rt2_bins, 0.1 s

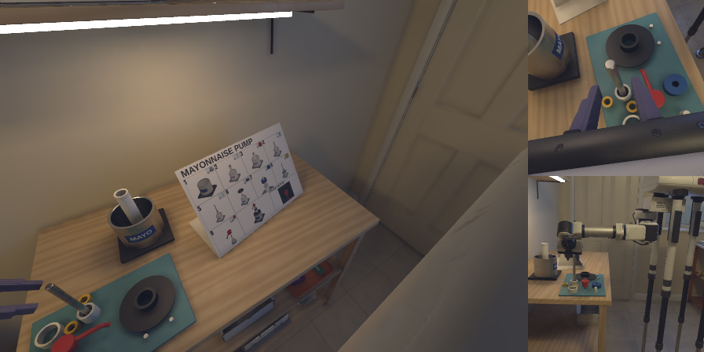R 652 235 170, -8 -71 -70, -99 11 0, 40. Base. Camera 239 -49 638, 62 -44 -65, -58 -82 0

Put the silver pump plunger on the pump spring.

0 128 124 124 128 129 128 163 128 128 128
